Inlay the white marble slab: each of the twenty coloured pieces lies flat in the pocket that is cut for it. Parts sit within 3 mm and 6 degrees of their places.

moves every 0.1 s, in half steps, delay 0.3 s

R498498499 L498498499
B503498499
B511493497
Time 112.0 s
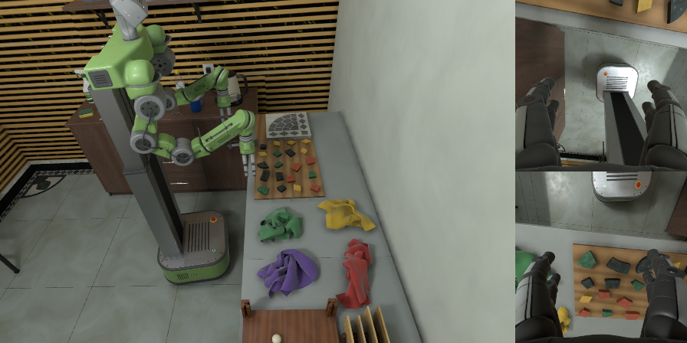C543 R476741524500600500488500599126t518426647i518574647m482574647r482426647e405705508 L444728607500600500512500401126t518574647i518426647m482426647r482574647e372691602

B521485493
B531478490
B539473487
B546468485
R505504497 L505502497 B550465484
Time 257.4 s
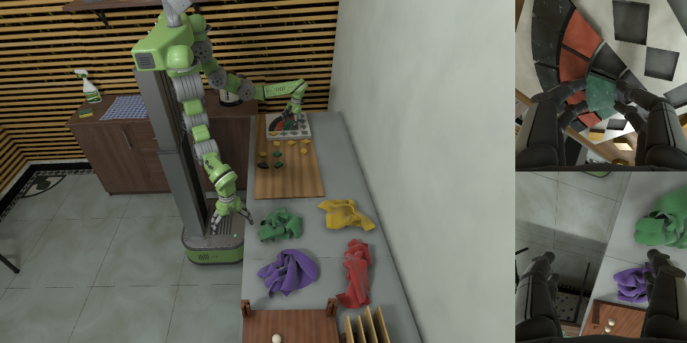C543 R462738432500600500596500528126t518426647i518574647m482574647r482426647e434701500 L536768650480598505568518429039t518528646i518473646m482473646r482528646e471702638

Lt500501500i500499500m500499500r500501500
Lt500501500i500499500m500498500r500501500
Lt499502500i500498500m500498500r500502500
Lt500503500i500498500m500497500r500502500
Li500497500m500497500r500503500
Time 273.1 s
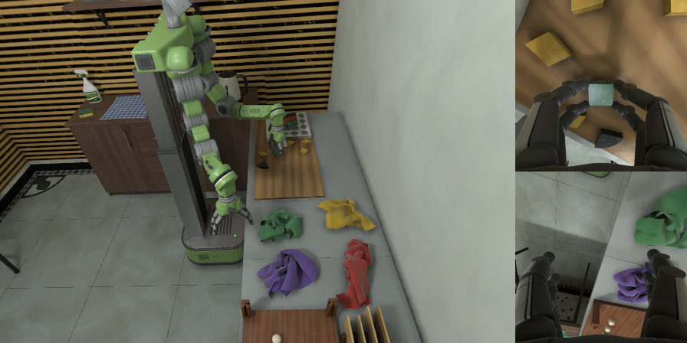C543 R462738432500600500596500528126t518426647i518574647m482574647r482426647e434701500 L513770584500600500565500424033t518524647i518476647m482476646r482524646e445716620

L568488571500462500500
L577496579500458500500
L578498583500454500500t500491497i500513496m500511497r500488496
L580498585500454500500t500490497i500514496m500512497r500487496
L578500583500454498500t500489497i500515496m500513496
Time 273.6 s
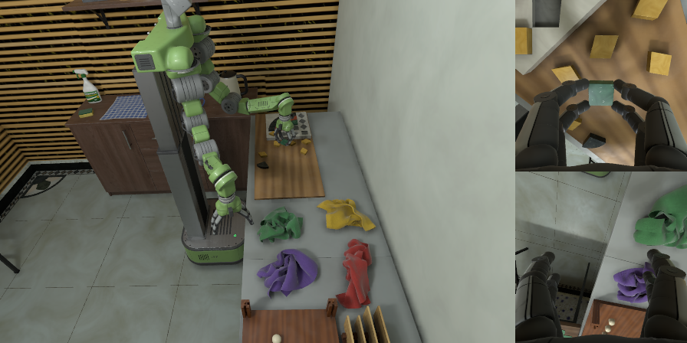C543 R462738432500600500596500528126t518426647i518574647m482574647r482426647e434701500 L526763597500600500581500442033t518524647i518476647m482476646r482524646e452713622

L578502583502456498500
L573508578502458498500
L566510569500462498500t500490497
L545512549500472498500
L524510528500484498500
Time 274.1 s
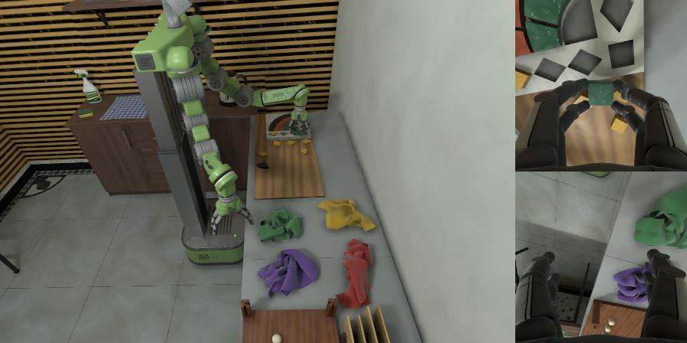C543 R462738432500600500596500528126t518426647i518574647m482574647r482426647e434701500 L548764620499600500598501481032t518524647i518476647m482476646r482524646e470706627

L508506511
hold
Lt500493498i500511497m500509498r500491498
L498500502500500498500
L498500502
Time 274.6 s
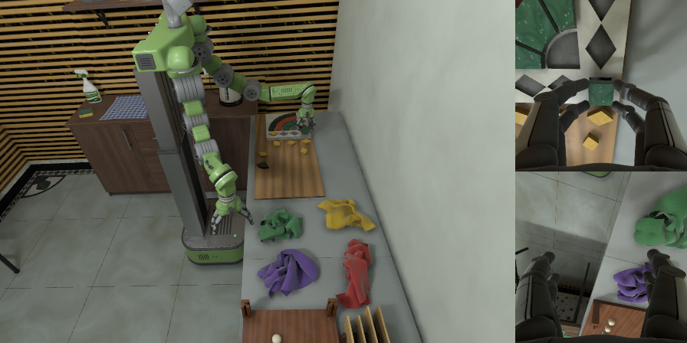C543 R462738432500600500596500528126t518426647i518574647m482574647r482426647e434701500 L557767629499600499600501499032t518524647i518476647m482476646r482524646e480699631

hold
hold
L498502502
L496506501
L496508501
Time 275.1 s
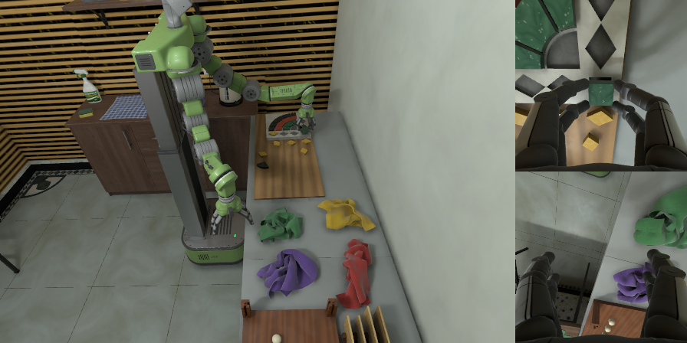C543 R462738432500600500596500528126t518426647i518574647m482574647r482426647e434701500 L557767629500600500600500499032t518524647i518476647m482476646r482524646e480700631

L498508502
L498508502
L498508502
L498506502
L498506502t500494498i500509498m500508498r500492498
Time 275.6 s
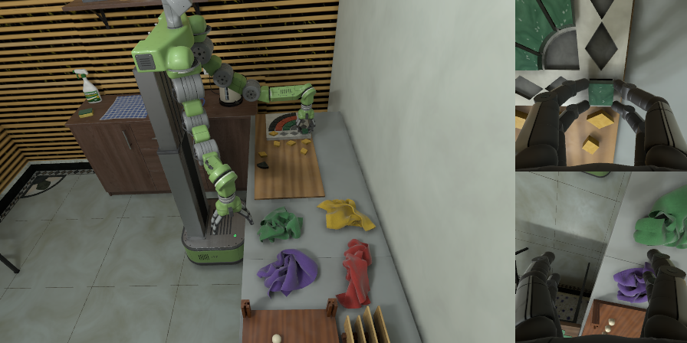C543 R462738432500600500596500528126t518426647i518574647m482574647r482426647e434701500 L557769628500600500600500499032t518524647i518476647m482476646r482524646e480700631

Lt500497499i500504499m500503499r500497499
Lt500501500i500499500m500499500r500501500
L498500502t500501500m500499500r500501500
Lt500501500i500498500m500498500r500502500
Lt500502500i500497500m500498500r500502500
Lt500503500i500496500m500497500r500504500
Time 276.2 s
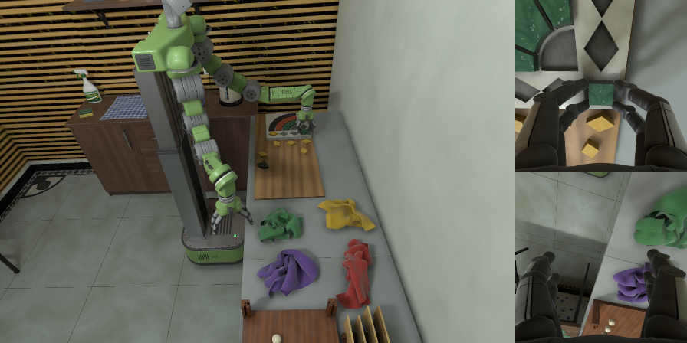C543 R462738432500600500596500528126t518426647i518574647m482574647r482426647e434701500 L557771628500600500600500499035t518525647i518475647m482474646r482525647e480700631

Lt500503500i500496500m500498500
Lt500503500i500496500r500503500
Lt500501500r500502500
Lr500502500
hold
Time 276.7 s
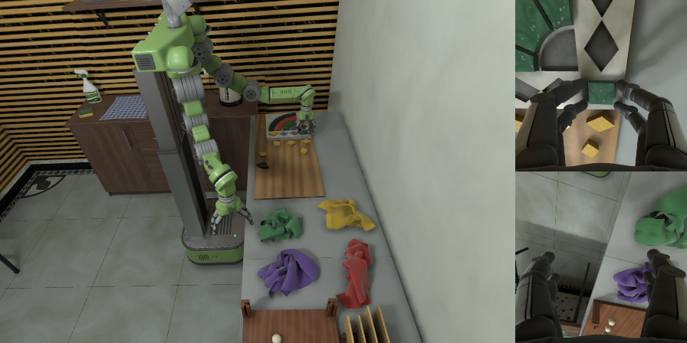C543 R462738432500600500596500528126t518426647i518574647m482574647r482426647e434701500 L557771628500600500600500499042t518529647i518471647m482471647r482529646e480700631

hold
L498488502t500499500
L496474501
L490466498498496500500i500501500r500499500
L477468492498492500500t500497500i500503500m500503500r500498500
L450476480500486500500t500495500i500508500m500505500r500492500
L426484466502478500500t500495500i500505500r500490500
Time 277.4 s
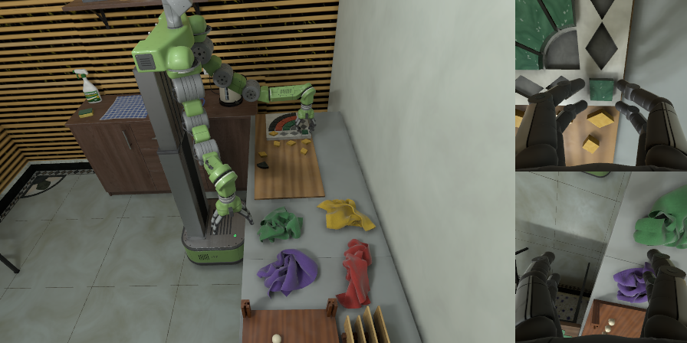C543 R462738432500600500596500528126t518426647i518574647m482574647r482426647e434701500 L557767628500600500600500499044t518529647i518469646m482471647r482531646e479700631

L407492457502472502500t500495500i500505500m500505500r500495500
L400498454500470502500t500496500i500505500m500505500r500496500
L396506454500470502500t500496499i500505499m500505499r500496499
L398514454500470502500t500499500i500501500m500501500r500498500
L405522457500470502500i500501500m500500501
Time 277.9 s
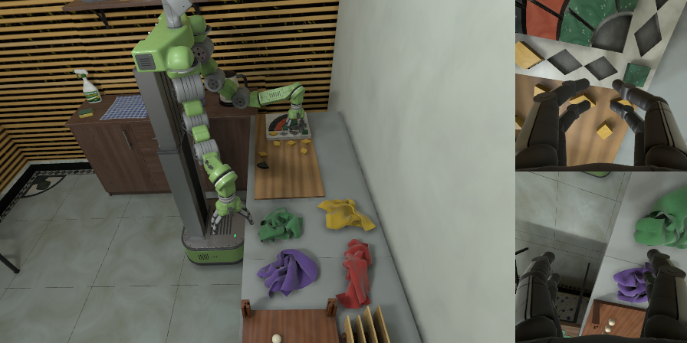C543 R461738432500600500596500528126t518426647i518574647m482574647r482426647e434701500 L539762620501600500598499518030t518522647i518476646m482477646r482522646e465709629

L417526463499474504500m500500501
L441526475499482504500
L470522487500490502500
L488512496
L496504501
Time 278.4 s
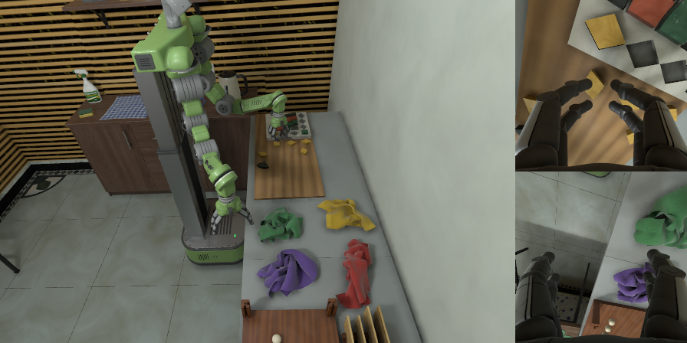C543 R461738432500600500596500528126t518426647i518574647m482574647r482426647e434701500 L515767609500600500590500543025t518520647i518480646m482480647r482520646e442718628

L498500502
hold
L498500502
L500510502498500500500
L500520502
L499522504
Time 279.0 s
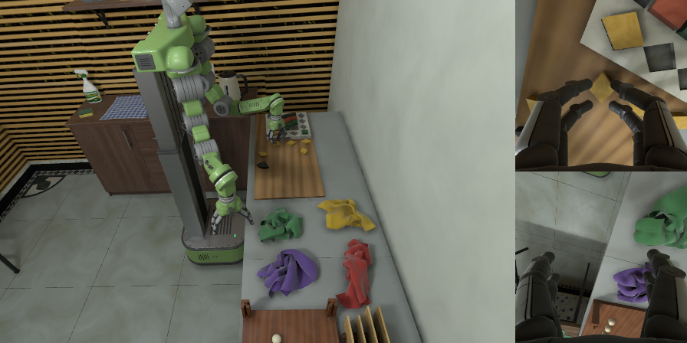C543 R462738432500600500596500528126t518426647i518574647m482574647r482426647e434701500 L513769607500600500589500545025t518520647i518480646m482480647r482520646e439719628

L499518504
L500510502
hold
hold
Lt500497500i500502501m500504500r500498501
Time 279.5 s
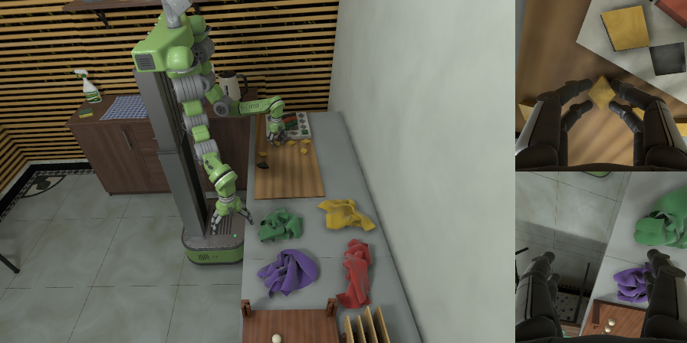C543 R462738432500600500596500528126t518426647i518574647m482574647r482426647e434701500 L513774608500600500589501545025t518520647i518480646m482480647r482520646e439720628

Lt500495500i500504501m500506500r500496501
Lt500495500i500505500m500506500r500495500
Lt500494500i500506500m500506500r500494500
Lt500499499i500502499m500502499r500498499
L498500502t500495498i500507497m500508497r500493497
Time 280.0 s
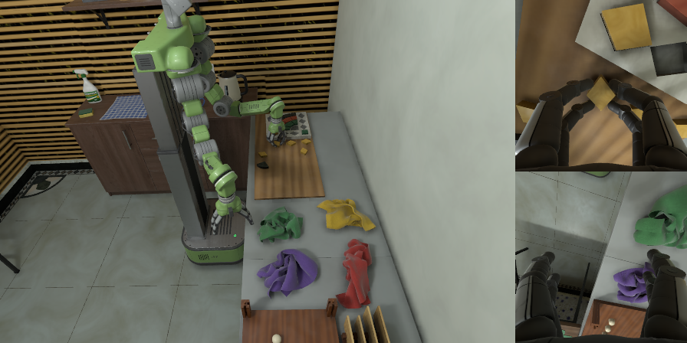C543 R462738432500600500596500528126t518426647i518574647m482574647r482426647e434701500 L513774607500600500589500545020t518517647i518482647m482483647r482518647e439720628

Lt500492496i500512495m500513494r500488495
Lt500489496i500515494m500515494r500485494
Lt500490496
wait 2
L498480502
L499462504
L507454509500502500500
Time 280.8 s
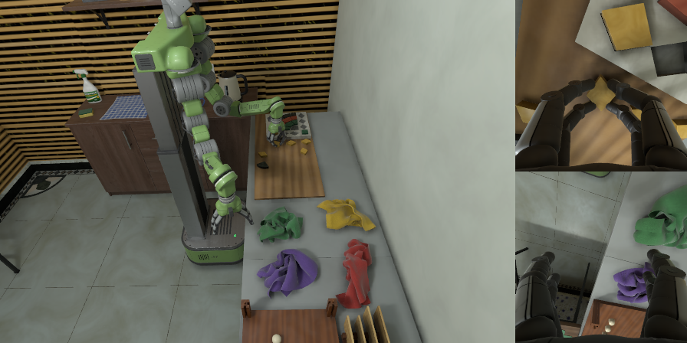C543 R462738432500600500596500528126t518426647i518574647m482574647r482426647e434701500 L513775607500600500589500545015t519515646i518484646m482486647r482515646e439720628

L517454519500506500500
L545464539500516500500
L569478561500524500500
L589490577500528500500
L596496584500532500500
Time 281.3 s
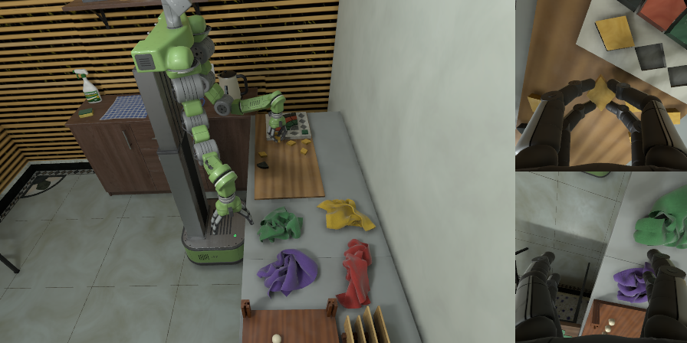C543 R461738432500600500596500528126t518426647i518574647m482574647r482426647e434701500 L515766609500600499590500543015t519515646i518484646m482486647r482515646e441718628

L598500586500534498500
L596504584500534498500
L589508578500530498500
L580510571500526498500
L554512547501518496500
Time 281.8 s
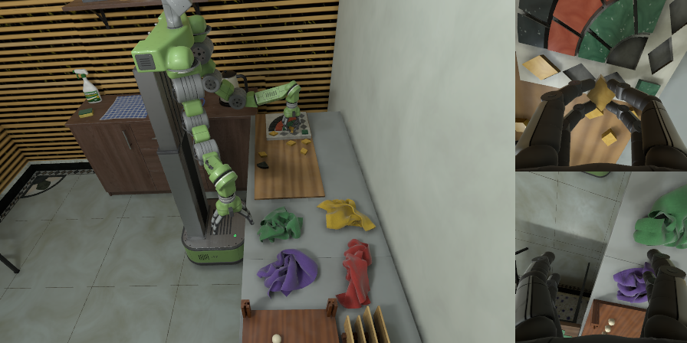C543 R462738432500600500596500528126t518426647i518574647m482574647r482426647e434701500 L539763629499600499598501517015t519515646i518484646m482486647r482515646e462710632

L527510524501510496500
L507506509
hold
hold
hold
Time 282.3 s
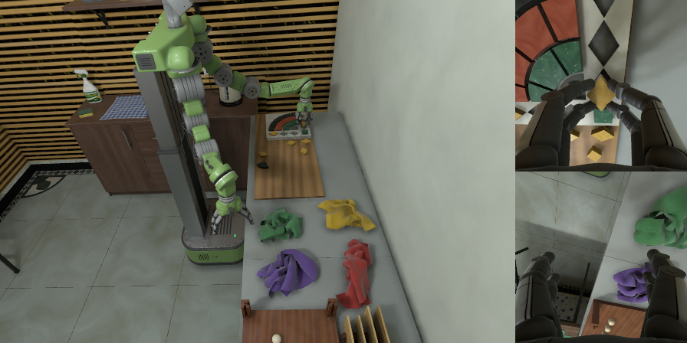C543 R462738432500600500596500528126t518426647i518574647m482574647r482426647e434701500 L556767644498600499600502497015t519515646i518484646m482486647r482515646e480699638

hold
hold
L500500502
hold
hold
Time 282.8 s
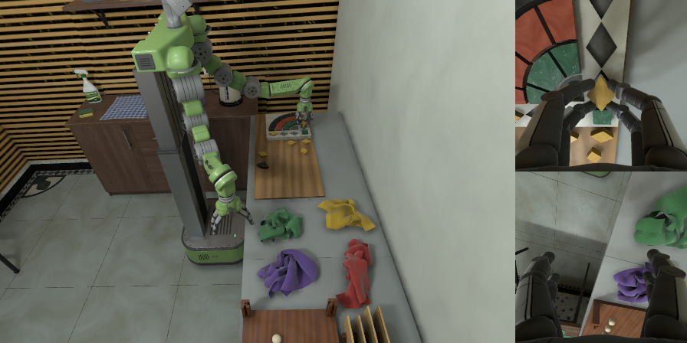C543 R462738432500600500596500528126t518426647i518574647m482574647r482426647e434701500 L557767644499600499600501497015t519515646i518484646m482486647r482515646e480699638

hold
L498500502
L497506504
L497508504500500498500
L497508504
L496508501
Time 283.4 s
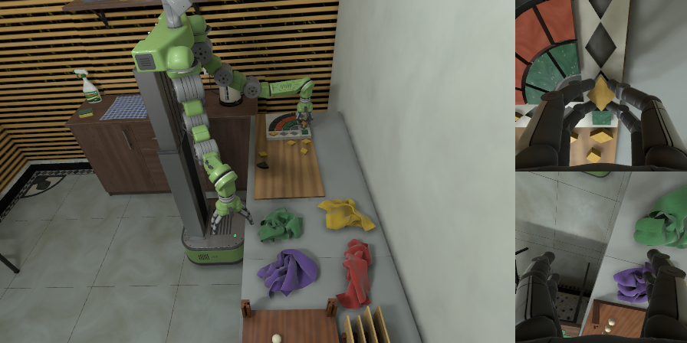C543 R462738432500600500596500528126t518426647i518574647m482574647r482426647e434701500 L557767644499600499600501497015t519515646i518484646m482486647r482515646e480699638

L498508502
L498508502
L498506502
L498504502t500495499i500507498m500507498r500493498
Lt500501500i500501500m500501500r500499500
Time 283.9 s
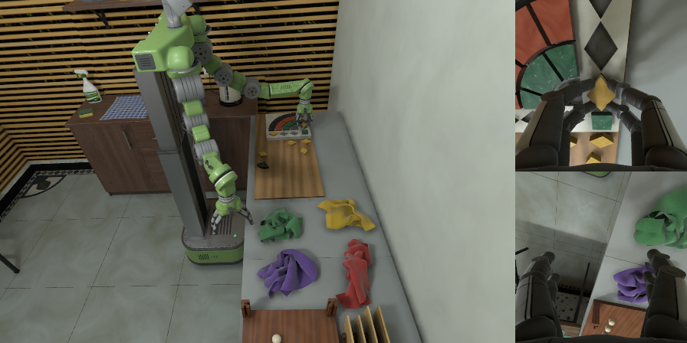C543 R462738432500600500596500528126t518426647i518574647m482574647r482426647e434701500 L557770645500600500600500497015t519515646i518484646m482486647r482515646e480700638

Li500499500m500499500r500501500
Lt500501500i500498500m500498500r500501500
Lt500501500i500498500m500498500r500502500
Lt500502500i500497500m500497500r500503500
Lt500503500i500496500m500496500r500504500
Lt500503500i500496500
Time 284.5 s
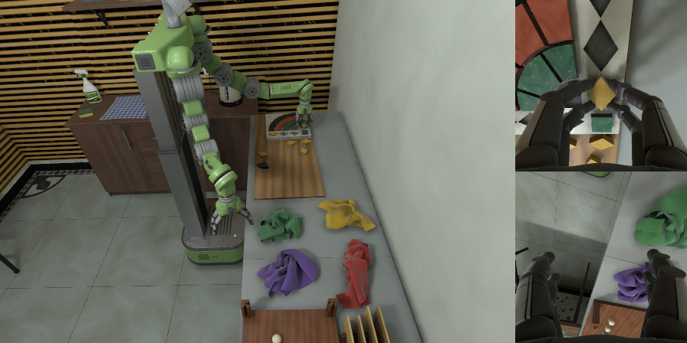C543 R462738432500600500596500528126t518426647i518574647m482574647r482426647e434701500 L557771645500600499600500497019t519517647i518483647m482484647r482517647e480700638

Lt500503500m500497500r500503500
hold
Lt500502499i500498500m500498500
hold
Lt500499500
